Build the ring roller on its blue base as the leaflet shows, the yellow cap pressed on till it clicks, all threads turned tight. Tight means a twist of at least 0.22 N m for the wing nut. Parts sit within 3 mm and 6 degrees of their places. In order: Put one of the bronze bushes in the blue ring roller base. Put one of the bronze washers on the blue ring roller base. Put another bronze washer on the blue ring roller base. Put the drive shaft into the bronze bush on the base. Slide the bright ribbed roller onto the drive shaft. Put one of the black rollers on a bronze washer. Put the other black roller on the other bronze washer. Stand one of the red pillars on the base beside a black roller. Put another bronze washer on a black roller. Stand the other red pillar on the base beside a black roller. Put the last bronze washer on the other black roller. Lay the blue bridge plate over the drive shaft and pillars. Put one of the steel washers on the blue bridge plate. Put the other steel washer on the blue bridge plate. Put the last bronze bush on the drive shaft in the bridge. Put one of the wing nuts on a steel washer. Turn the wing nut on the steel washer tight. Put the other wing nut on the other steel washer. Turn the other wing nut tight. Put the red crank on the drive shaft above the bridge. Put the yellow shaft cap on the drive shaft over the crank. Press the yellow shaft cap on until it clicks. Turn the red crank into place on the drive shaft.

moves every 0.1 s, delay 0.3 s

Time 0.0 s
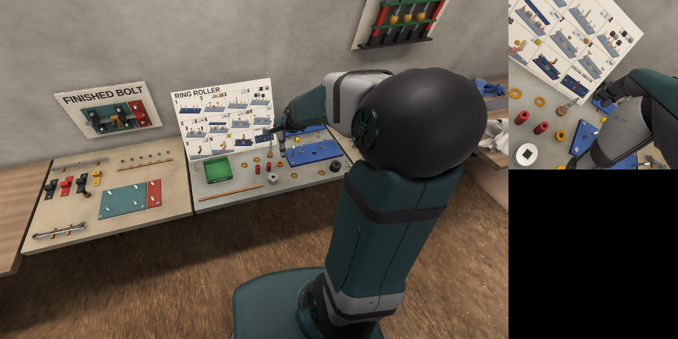C552 R522639390501600500489500599096t515488623i521606624m504606625e535536289 E493551

hold
Rm500498500
Ri498500500m500481499
Ri496500500m500456485
Ri495500500m501444462
Rm502457456
Ri498500500m502481467
Rm501495486
Rm501499493
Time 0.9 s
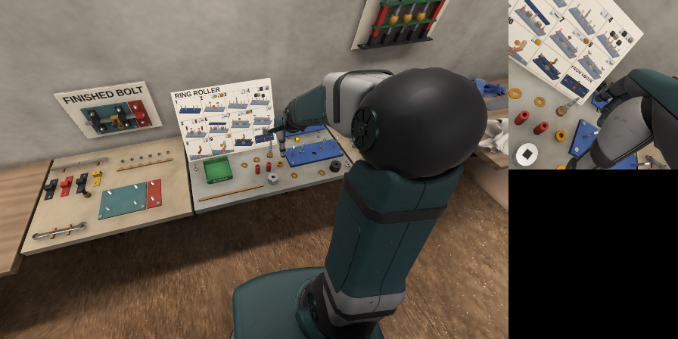C552 R522639390501600500489500599074t515488623i517605624m505548592e535536289 E493551

Rt500501500i499499500m500500495
R501505503t500511501i499489501
R503512508500501500500t500514501
R504518512t500514499i500485496
R505520514500502500500t500512493i500487489
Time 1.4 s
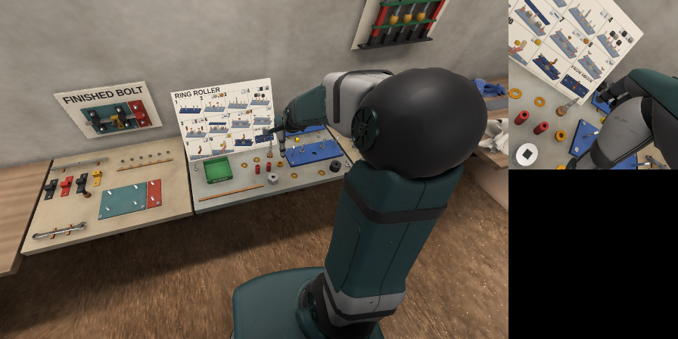C552 R522640390501600500489500599067t515491624i515602625m506544574e535536290 E493551

R505520513t500513486i501486483
R505520513500502500500t500511485i501489487
R505520513t501511488i501490493
R505521513t500504496i500501500
R505520513501501500500t501509496i501493497m500500499
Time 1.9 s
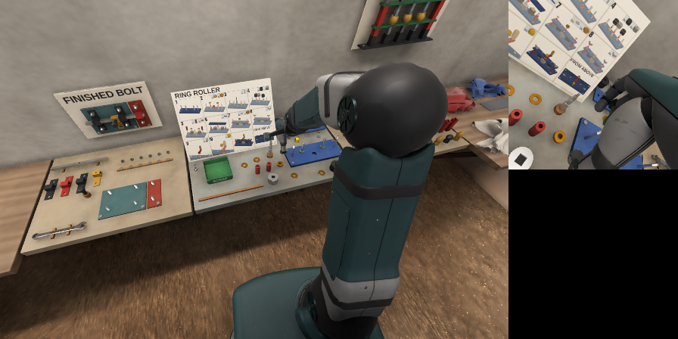C552 R524650397501600500492500600032t516514612i516578610m506544574e535541301 E493551

R505520512501502501500t501505499i501497499m500500501
R505521512t500506498i501492497m500500499
R504521511500501500500t501509497i502489496m500500497
R504522510500501500500t500499500i500501501m500500501
R504522510t500501500i500499501m500499500
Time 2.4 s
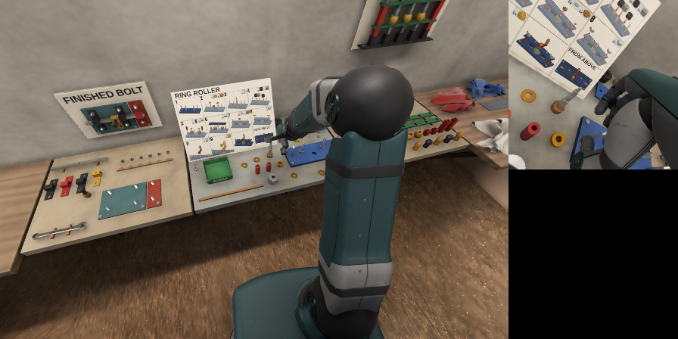C552 R527661404500600500495500600019t517523606i517570607m506544574e535547312 E493551

R503523508t500495502i499506503m500500502
R502523507500501500500
R502523504
R502523503
R501524501
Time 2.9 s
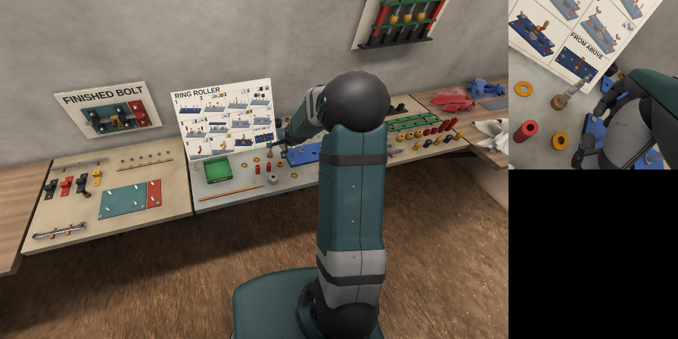C552 R529674409500600499497501600018t517523606i517570608m506544574e536554322 E493551

R500525500
R500521500
R500516500
R500509500
hold
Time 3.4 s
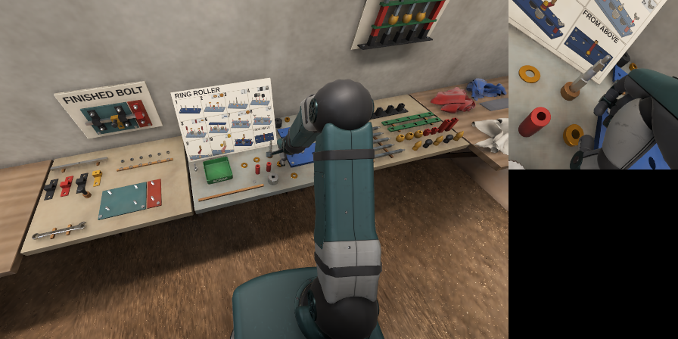C552 R529685409500600499497501600019t517523607i517570608m506544574e535561329 E493551

hold
R500501500
R501507500
R501513500
R501515500
R501513500
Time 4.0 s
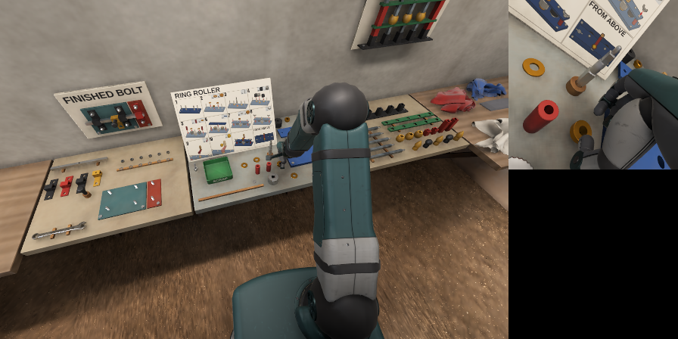C552 R529688409500600500497500600019t517523607i517570608m506544574e535564331 E493551

R501508499
hold
hold
Rt500505500i500495500
hold
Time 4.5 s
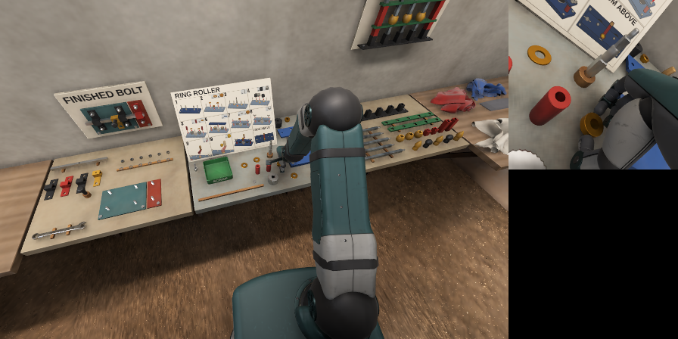C552 R529694409500600500497500600019t517523607i517570608m506544574e536567333 E493551

Ri500495500
Rt500499500
Rt500499499i500498499
Rt501502498i501496498m500500497
Rt501505498i501495498
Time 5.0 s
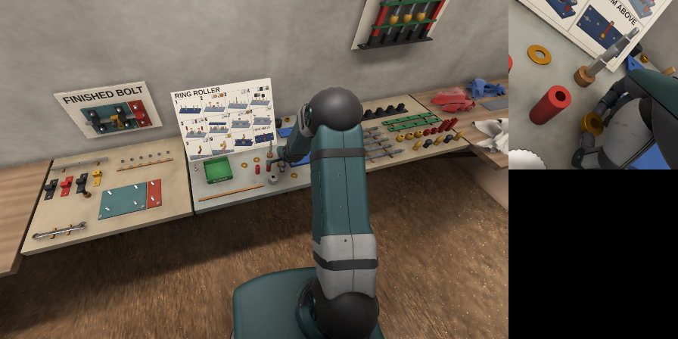C552 R529694409500600500497500600014t517526607i517566608m506544574e536567333 E493551

R500496500m500500497
R500490500t500505499i501494498m500500497
R500482500t500505499m500500497
R500475500m500500497
R500463500t500505498m500500497
